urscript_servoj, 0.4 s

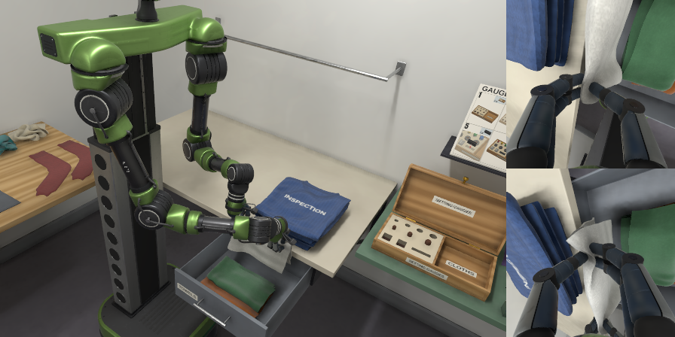R joints -25 13 80 60 -64 110, 518 134 863, 2 42 -91, -13 -90 -42, 1, tips 0 -11 144, 12 6 145, -12 7 145. L joints -24 -16 124 13 -99 120, 337 140 876, 0 41 -91, 7 -91 -41, 5, tips 0 6 143, 12 -15 147, -12 -16 146. Torso joints 668. Base. Camera 938 -852 1854, -42 73 -53, 84 54 8
servoj([-0.4373, 0.2296, 1.4037, 1.0391, -1.1092, 1.9269]) # right
rq_move(253) # right
set_thumb([0.000, -0.011, 0.144]) # right
set_index([0.012, 0.006, 0.145]) # right
set_middle([-0.012, 0.007, 0.145]) # right
servoj([-0.4104, -0.2727, 2.1610, 0.2338, -1.7241, 2.0973]) # left
rq_move(246) # left
set_thumb([0.000, 0.006, 0.143]) # left
set_index([0.012, -0.015, 0.147]) # left
set_middle([-0.012, -0.016, 0.146]) # left
set_torso([0.668])
set_base([0.000, 0.000, 0.0000])

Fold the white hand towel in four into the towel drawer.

servoj([-0.4406, 0.2480, 1.2503, 1.1085, -1.0361, 1.7911]) # right
rq_move(255) # right
set_thumb([0.000, 0.004, 0.137]) # right
set_index([0.012, -0.005, 0.140]) # right
set_middle([-0.012, -0.005, 0.140]) # right
servoj([-0.4074, -0.2925, 2.0471, 0.2237, -1.5969, 2.0626]) # left
rq_move(255) # left
set_thumb([0.000, -0.006, 0.137]) # left
set_index([0.012, -0.001, 0.141]) # left
set_middle([-0.012, -0.006, 0.142]) # left
set_base([0.000, 0.000, -0.0001])
